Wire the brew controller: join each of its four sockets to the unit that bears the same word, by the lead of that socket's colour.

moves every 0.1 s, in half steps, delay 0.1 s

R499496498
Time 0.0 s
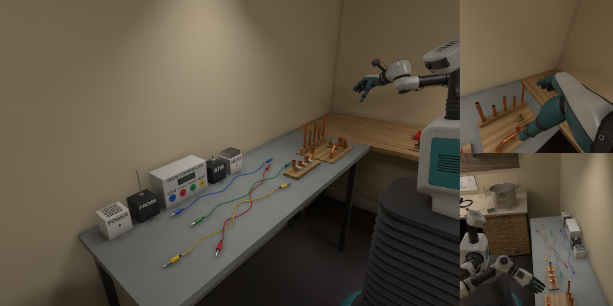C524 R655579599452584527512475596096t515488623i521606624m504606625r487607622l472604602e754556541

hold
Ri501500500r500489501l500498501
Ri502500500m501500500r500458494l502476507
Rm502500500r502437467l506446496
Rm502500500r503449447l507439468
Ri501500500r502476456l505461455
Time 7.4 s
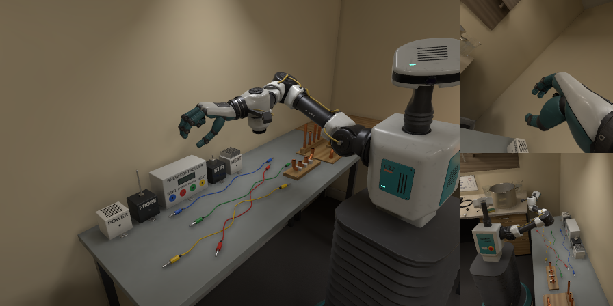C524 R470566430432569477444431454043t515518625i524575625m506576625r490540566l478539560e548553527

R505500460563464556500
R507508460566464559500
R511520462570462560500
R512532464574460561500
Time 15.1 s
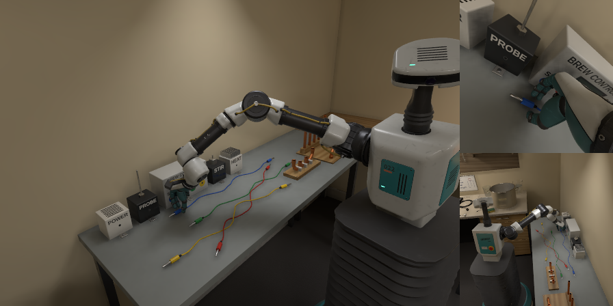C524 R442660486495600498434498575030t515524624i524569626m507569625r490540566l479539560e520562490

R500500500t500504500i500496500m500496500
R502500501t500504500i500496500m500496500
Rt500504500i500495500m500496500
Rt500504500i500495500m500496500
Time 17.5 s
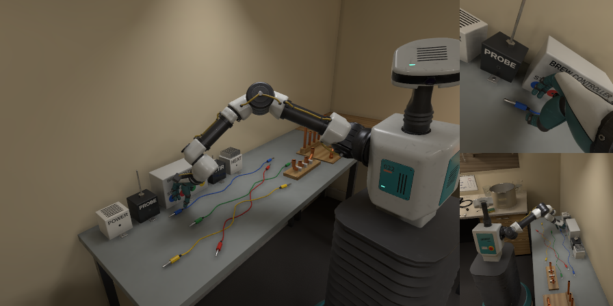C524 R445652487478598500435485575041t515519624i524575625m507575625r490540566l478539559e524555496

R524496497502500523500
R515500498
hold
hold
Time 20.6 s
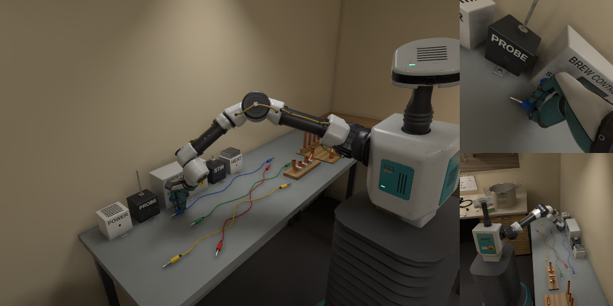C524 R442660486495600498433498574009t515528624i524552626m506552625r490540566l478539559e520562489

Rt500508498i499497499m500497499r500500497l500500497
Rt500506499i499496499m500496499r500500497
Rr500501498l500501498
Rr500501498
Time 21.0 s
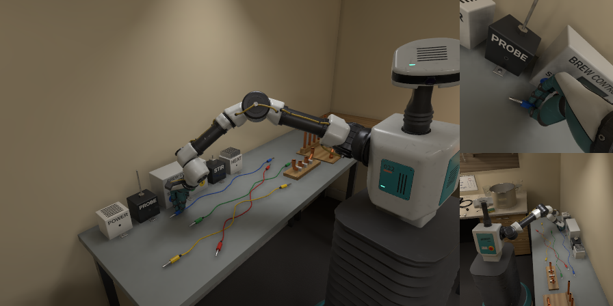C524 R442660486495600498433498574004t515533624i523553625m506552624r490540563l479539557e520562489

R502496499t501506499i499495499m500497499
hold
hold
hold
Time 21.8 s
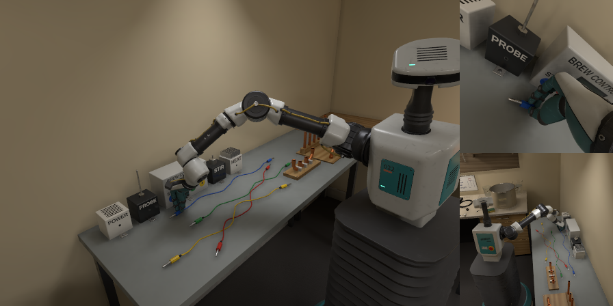C524 R442660486495600498433498574003t515533624i524552626m506551625r490541561l479540555e520562489

R509474498500500506500t500492500i501511500m500513500r500500501l500500501
R517458499502500515500t500482500i501526500m500523500r500500502l500500502
R528458504504500528500t500488500i500520500
R533464509505500539500r500500502l500500502
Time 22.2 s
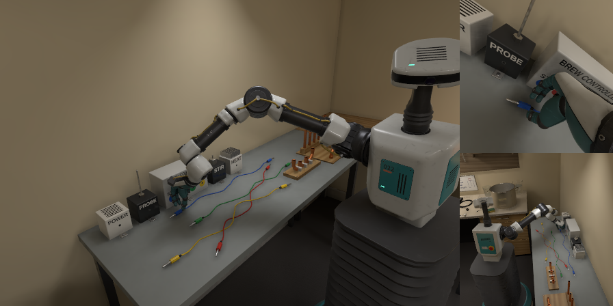C524 R443655485488599499433493574033t515520625i525569626m506568625r490541562l479540557e522558492

R533476508505500541500r500500502
R530486503503502532500
R523496498502502521500t500501500m500501501r500500502l500499501
R513498498501500511500
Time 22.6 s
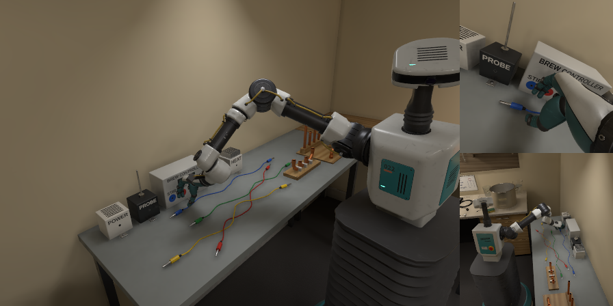C524 R449651487464593501438475574043t515517624i524576626m506575625r490541565l478540558e526554498

Rr500499501
Rl501500501
hold
Rt500504500i500496500m500496500
R490502497499498487500t500505500i500494500m500494500
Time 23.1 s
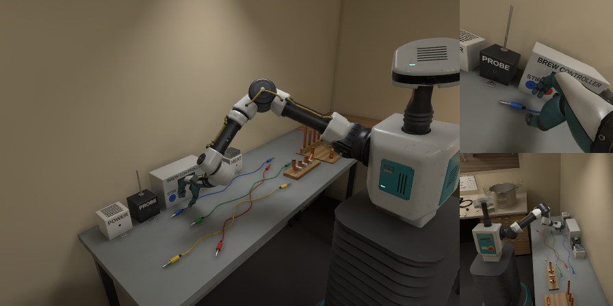C524 R449651487461592502438473574043t515518624i524576626m506576626r490540566l479539560e526554498

R476510495500496471500t500505500i500494500
R467520492498492462500t500504500i500494500m500494500
R467528492496492457500t500504500i500494500m500494500
R473528494495494465500t500504500i500494500m500494500
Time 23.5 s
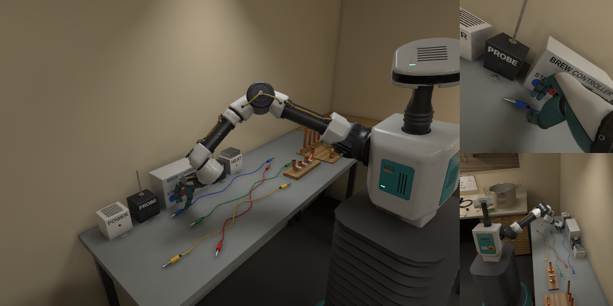C524 R445655486480598500432486572030t515524624i524568626m506569626r491540566l479539560e524556495

R485522496496496478500t500504500i500494500m500494500
R499514498t500504500i500494500m500494500
R502502499499498498500t500505500i500494500m500494500
Rt499505500i500494500m500494500
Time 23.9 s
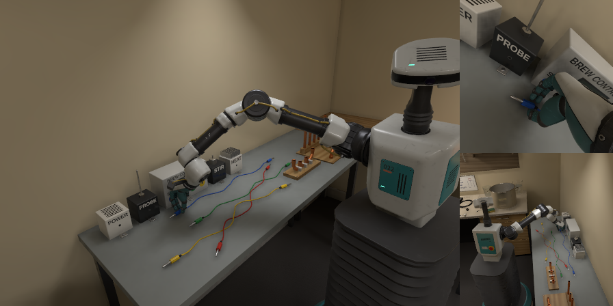C524 R442660485494600498429498570017t516528625i524561626m506561626r491540566l479539560e520561491

R504496499t499505500i500493500m500494500
Rt500505500i500493500m500494500
Rt500505500i500494499m500494499
Rt500502500i499497499m500498499
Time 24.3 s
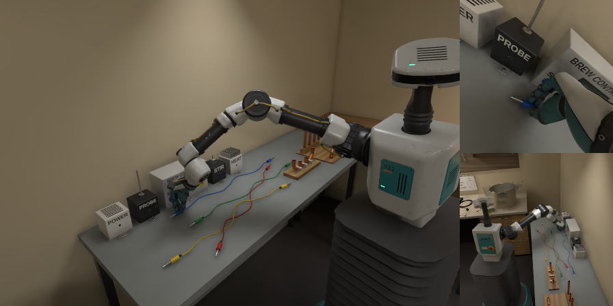C524 R442660485494600498429498570005t515534625i524554626m506554626r491540566l479539560e520561491

Rt501507497i499496498m499496497r500500499l500500499
Rt501509497r500500498l500500498
Rt501510497i499496499m500495498r500500497l500500497
Ri499496499r500500497
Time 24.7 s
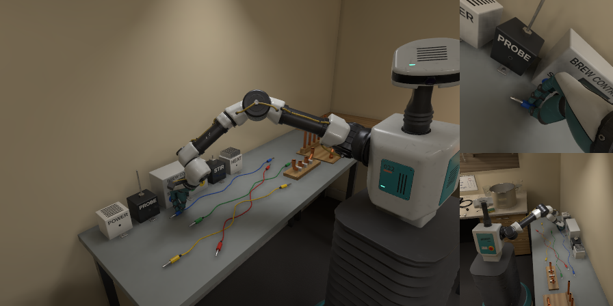C524 R442660485495600498429498570003t515535624i524552625m506554625r491540565l479540558e520561491

Rt501507498r500500497l500500498
Rm499494498l500501498
Rt500504499i499498499m499496498l500500499
Rt500501500i500499500m500499500r500500501l500500501
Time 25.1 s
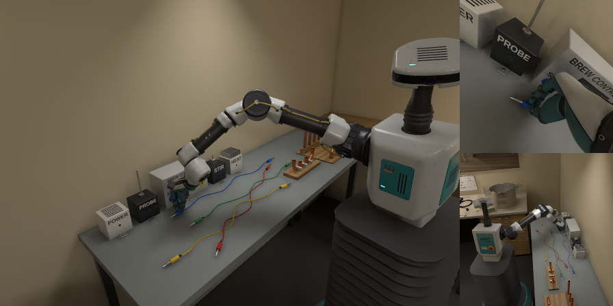C524 R442660485494600498429498570000t515537624i524551625m507553626r491540561l479540555e520561491

R504496501t500498500i500502500m500502500
R504494501t500496500i500504500m501504500
R506488500t500493500i501509500m500510500r500500501
R511470497502500507500t500479500i501521500m500520500r500500502l500500501
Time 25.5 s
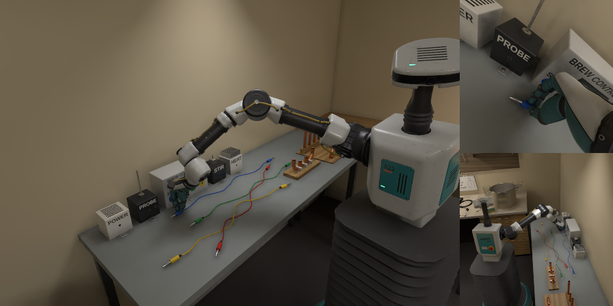C524 R442659485495600498429498570005t515534624i524553625m507556626r491540563l479540557e521561491

R519456499503500518500t500483500i500518500m500518499l500500502
R528458504504502530500t500490500i499515500m500512499r500500502
R533470509506502537500
R533480508505500539500r499500501l500499501
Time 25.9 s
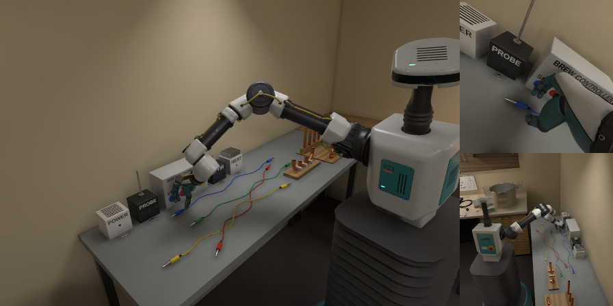C524 R446653485480598500430486570042t515517624i524574625m507575625r491540565l478540558e524556495

R530490503503500532500
R523496498500500521500
hold
Rr500501501
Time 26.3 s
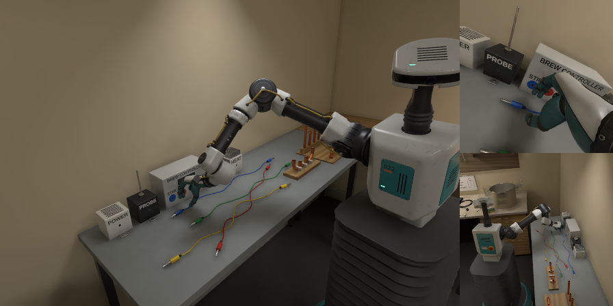C524 R450651486462592501434472570043t515517624i524575626m507576625r490540565l478539559e526554500

hold
hold
R488504499498502485500t500505500i500495500m499495500
R474512497497502468500
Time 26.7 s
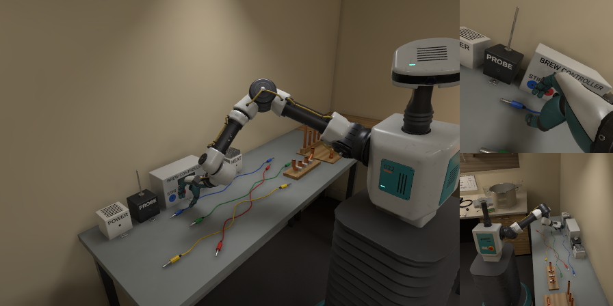C524 R450652486462593501434472570043t515518624i524575626m507576625r490540566l478539559e526554500

R465522492497502460500t500505500i500494500
R465528490495500461500t500504500i500494500m500496500
R475526493494500469500t500504500i500494500m500496500
R488520497495500480500t500504500i500494500m500496500
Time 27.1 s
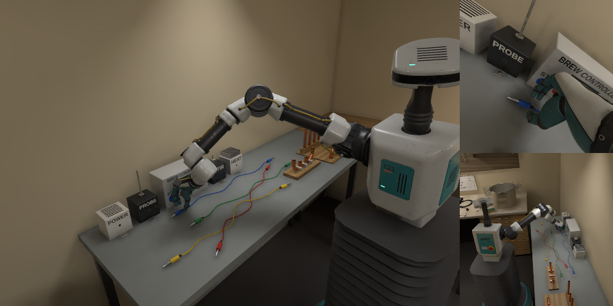C524 R443657485488599499430492571030t515524624i524567626m506570625r490540566l478539559e522557492

R499512498t500504500i500494500m500496500
Rt500504500i500494500m500496500
Rt500504500i500494500m500496500
Rt500504500i500494500m500496500
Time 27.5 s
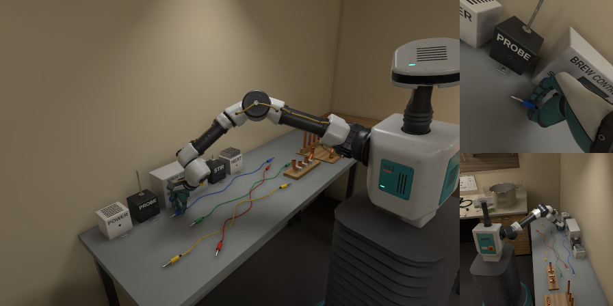C524 R442660484495600498430498572019t515528624i524560626m506564625r490540566l478539559e520561490

Rt500504500i500494500m500496500
Rt500505500i500494500m500496500
Rt500505500i500499499m500496500
Rt500505500m500495500
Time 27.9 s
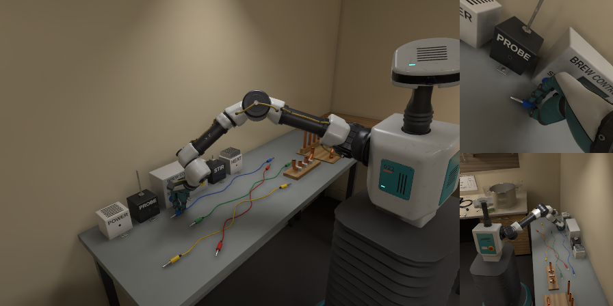C524 R442660484494600498430498572009t515533625i524554626m506560625r490540566l478539559e520561490

Rt499500500m500495500
Rt500499500m500495500
Rt500503499m500500499
Rt501511497i499497499m500498498r500500498l501500499
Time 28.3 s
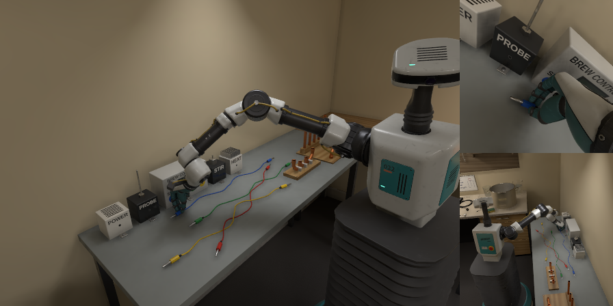C524 R443660484494600498430498572007t515533625i524555625m506555626r490540566l478539559e520561490

Rt501513497i499496499m500498498r500500497l501501497
R506488500t500508498i499497499
R510466501501506504500m500495498r500500497
R519444499501518513500m500496498l500500498
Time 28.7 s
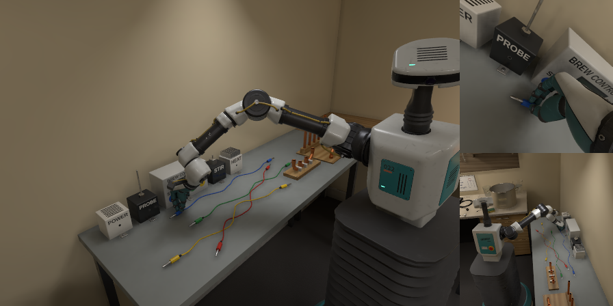C524 R443659484494600498430497572000t515541623i523553624m506555624r490540564l479540557e520561490

R530430496498536520500t500503499i500499500r500501498
R543432496495550524500t500497502i501501501m500501502r500500503l500499503
R543450496494552521500t500500502i501498501m500498502r500500504l500499504
R528474498497532512500t500501501
